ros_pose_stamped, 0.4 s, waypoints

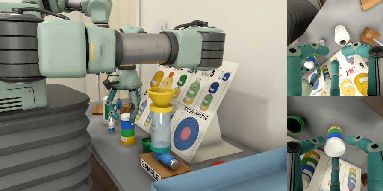R 385 1 90, 0 0 -100, 17 99 0, 51, tips 0 -34 146, 29 17 146, -29 17 146. L 406 199 199, 0 0 -100, 45 89 0, 28, tips 0 22 132, 19 -11 132, -19 -11 132. Base. Camera -51 -686 340, 57 79 -22, 81 -59 0
right_pose: {position: {x: 0.3846, y: 0.0012, z: 0.0902}, orientation: {x: 0.084, y: 0.996, z: 0.000, w: 0.000}}
right_gripper: {position: 0.0515}
right_thumb: {thumb_x: 0.0000, thumb_y: -0.0338, thumb_z: 0.1460}
right_index: {index_x: 0.0290, index_y: 0.0169, index_z: 0.1463}
right_middle: {middle_x: -0.0291, middle_y: 0.0172, middle_z: 0.1462}
left_pose: {position: {x: 0.4062, y: 0.1991, z: 0.1989}, orientation: {x: 0.233, y: 0.973, z: -0.001, w: 0.002}}
left_gripper: {position: 0.0280}
left_thumb: {thumb_x: 0.0000, thumb_y: 0.0222, thumb_z: 0.1323}
left_index: {index_x: 0.0191, index_y: -0.0108, index_z: 0.1324}
left_middle: {middle_x: -0.0190, middle_y: -0.0109, middle_z: 0.1323}
base: {forward: 0.0000, left: 0.0000, turn_left: 0.000}

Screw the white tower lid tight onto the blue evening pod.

right_pose: {position: {x: 0.3846, y: 0.0012, z: 0.0962}, orientation: {x: -0.079, y: 0.997, z: 0.000, w: 0.000}}
right_gripper: {position: 0.0533}
right_thumb: {thumb_x: 0.0000, thumb_y: -0.0342, thumb_z: 0.1460}
right_index: {index_x: 0.0303, index_y: 0.0180, index_z: 0.1462}
right_middle: {middle_x: -0.0300, middle_y: 0.0175, middle_z: 0.1462}
left_pose: {position: {x: 0.4058, y: 0.1983, z: 0.1989}, orientation: {x: 0.227, y: 0.974, z: -0.001, w: 0.003}}
left_gripper: {position: 0.0277}
left_thumb: {thumb_x: 0.0000, thumb_y: 0.0230, thumb_z: 0.1322}
left_index: {index_x: 0.0186, index_y: -0.0113, index_z: 0.1326}
left_middle: {middle_x: -0.0190, middle_y: -0.0107, middle_z: 0.1322}
base: {forward: 0.0000, left: -0.0001, turn_left: 0.000}
